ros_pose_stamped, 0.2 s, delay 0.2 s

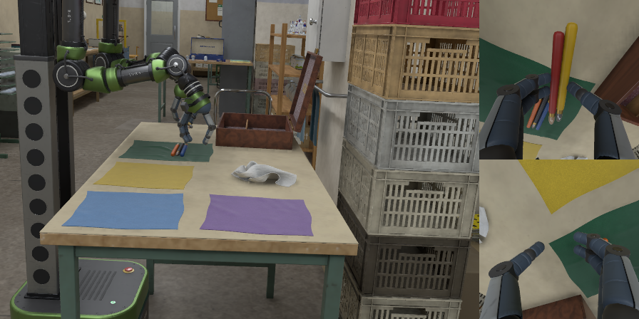R 460 -254 933, 0 0 -100, -92 39 0, 45, tips 0 -32 145, 12 30 147, -12 30 147. L 391 47 938, 0 1 -100, 95 31 0, 23, tips 0 20 145, 12 -20 146, -12 -20 147. Base. Camera 602 -1899 1286, 0 97 -25, 100 1 5
right_pose: {position: {x: 0.4604, y: -0.2535, z: 0.9328}, orientation: {x: -0.554, y: 0.832, z: 0.000, w: 0.001}}
right_gripper: {position: 0.0448}
right_thumb: {thumb_x: 0.0000, thumb_y: -0.0317, thumb_z: 0.1453}
right_index: {index_x: 0.0115, index_y: 0.0304, index_z: 0.1467}
right_middle: {middle_x: -0.0115, middle_y: 0.0302, middle_z: 0.1469}
left_pose: {position: {x: 0.3908, y: 0.0471, z: 0.9376}, orientation: {x: -0.588, y: -0.809, z: -0.003, w: 0.001}}
left_gripper: {position: 0.0234}
left_thumb: {thumb_x: 0.0000, thumb_y: 0.0204, thumb_z: 0.1449}
left_index: {index_x: 0.0115, index_y: -0.0200, index_z: 0.1463}
left_middle: {middle_x: -0.0115, middle_y: -0.0201, middle_z: 0.1465}
base: {forward: 0.0000, left: 0.0000, turn_left: 0.000}

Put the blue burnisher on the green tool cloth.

right_pose: {position: {x: 0.4604, y: -0.2535, z: 0.9329}, orientation: {x: -0.554, y: 0.832, z: 0.000, w: 0.001}}
right_gripper: {position: 0.0453}
right_thumb: {thumb_x: 0.0000, thumb_y: -0.0311, thumb_z: 0.1453}
right_index: {index_x: 0.0115, index_y: 0.0301, index_z: 0.1467}
right_middle: {middle_x: -0.0115, middle_y: 0.0304, middle_z: 0.1469}
left_pose: {position: {x: 0.3911, y: -0.0316, z: 0.9304}, orientation: {x: -0.663, y: -0.749, z: 0.000, w: -0.001}}
left_gripper: {position: 0.0085}
left_thumb: {thumb_x: 0.0000, thumb_y: 0.0125, thumb_z: 0.1428}
left_index: {index_x: 0.0115, index_y: -0.0131, index_z: 0.1443}
left_middle: {middle_x: -0.0115, middle_y: -0.0123, middle_z: 0.1445}
